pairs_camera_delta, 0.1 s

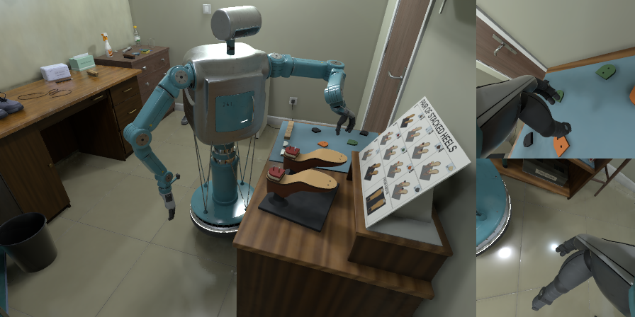R -382 270 1491, -35 50 79, 41 84 -35, 96, tips 15 -12 123, 21 106 124, 4 106 125. L 503 -131 1307, -1 83 55, -86 27 -43, 53, tips 15 -13 124, 24 -80 126, 7 -81 125. Base. Camera 1476, 1 -83 -55

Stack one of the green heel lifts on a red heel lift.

R: position x=+0 y=+0 z=+0 thumb thumb_x=+0 thumb_y=+0 thumb_z=+0 index index_x=+0 index_y=+0 index_z=+0 middle middle_x=+0 middle_y=+0 middle_z=+0 | L: position x=+42 y=-5 z=+50 rotation rx=+0.2 ry=-13.5 rz=-9.5 grip=-1 thumb thumb_x=+0 thumb_y=+0 thumb_z=+0 index index_x=+0 index_y=+0 index_z=+0 middle middle_x=+0 middle_y=+0 middle_z=+0 | base forward=+0 left=+0 turn_left=+0.0
